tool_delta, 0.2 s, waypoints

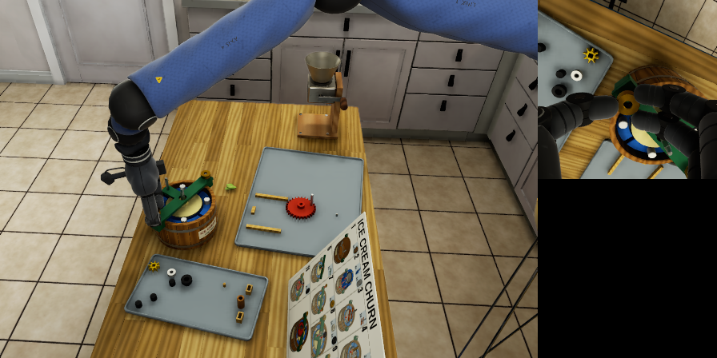R -262 813 773, 4 100 6, -26 -4 96, 14, tips 0 -21 158, 15 16 161, -15 16 161. Base. Camera 947, 1 67 74, 100 -1 0

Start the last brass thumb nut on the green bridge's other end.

R500499507500500500486t500506497i500493497m500493497 B500500500
